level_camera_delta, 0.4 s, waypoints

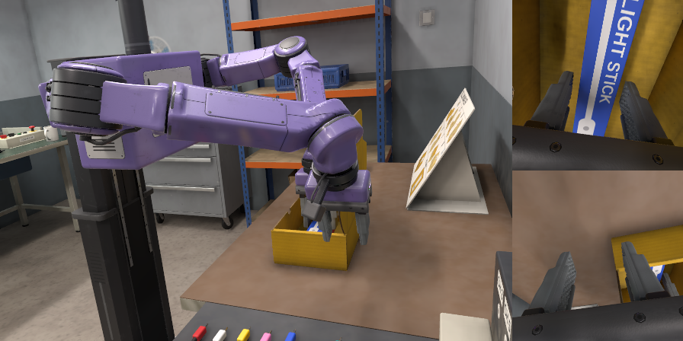R 124 314 672, 15 93 34, -92 0 39, 52. L 112 392 909, 0 100 0, 93 0 -37, 52. Base. Camera 443, -3 27 96, 100 9 0

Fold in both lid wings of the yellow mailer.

R500500500 L500436500500500500500 B500500500
